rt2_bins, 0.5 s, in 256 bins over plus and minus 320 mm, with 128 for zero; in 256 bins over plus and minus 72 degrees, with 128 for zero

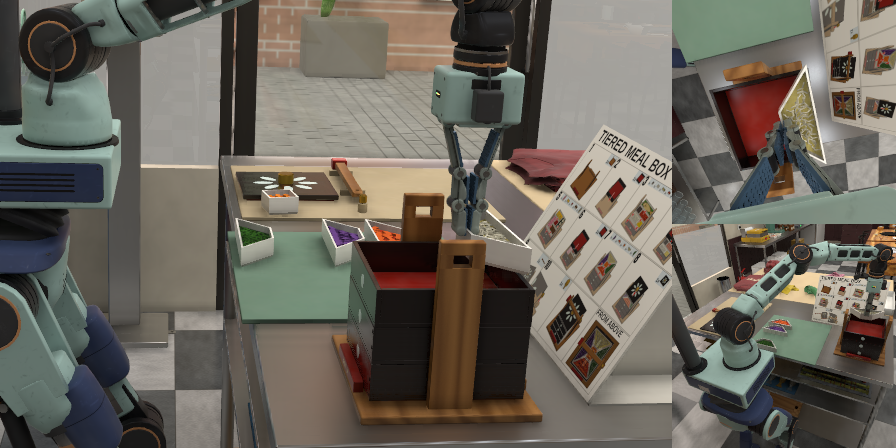R 541 -407 210, 0 0 -100, 100 6 0, 2. Base. Camera 194 -1682 578, 14 95 -28, 99 -13 5

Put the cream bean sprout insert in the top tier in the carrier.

0 126 125 128 128 128 123 255 128 128 128
